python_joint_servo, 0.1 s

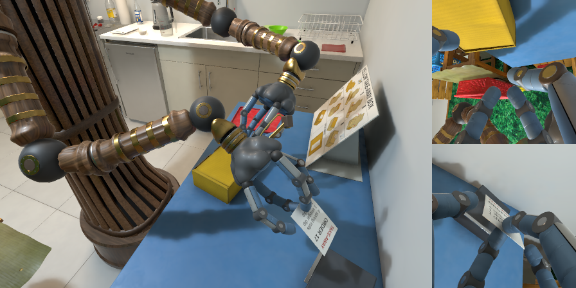R joints 45 33 -67 98 -14 -66 140, 890 -283 999, 84 -26 -47, -30 -96 -1, 95, tips 0 -57 179, 10 0 176, 0 57 179, -6 0 174. L joints 21 63 -76 63 105 -82 -129, 722 -58 978, -35 -62 -71, 86 9 -50, 20, tips 0 20 179, 85 0 179, 0 -20 179, -20 0 179. Torso joints 424. Base. Camera 858 -623 1408, -32 71 -62, 92 39 -3
right.servo_j([0.779, 0.573, -1.174, 1.714, -0.238, -1.145, 2.447])
right.gripper.move(0.095)
right.move_thumb(0.000, -0.057, 0.179)
right.move_index(0.010, 0.000, 0.176)
right.move_middle(0.000, 0.057, 0.179)
right.move_ring(-0.006, 0.000, 0.174)
left.servo_j([0.369, 1.103, -1.331, 1.104, 1.828, -1.438, -2.249])
left.gripper.move(0.020)
left.move_thumb(0.000, 0.020, 0.179)
left.move_index(0.085, 0.000, 0.179)
left.move_middle(0.000, -0.020, 0.179)
left.move_ring(-0.020, 0.000, 0.179)
torso.move(0.424)
base.move(0.000, 0.000, 0.000)

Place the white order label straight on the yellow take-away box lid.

right.servo_j([0.803, 0.511, -1.217, 1.837, -0.293, -1.234, 2.432])
right.move_thumb(0.000, -0.058, 0.179)
right.move_index(0.006, 0.000, 0.173)
right.move_ring(-0.001, 0.000, 0.171)
left.servo_j([0.369, 1.104, -1.331, 1.105, 1.828, -1.438, -2.248])
left.move_index(0.084, 0.000, 0.179)
torso.move(0.423)
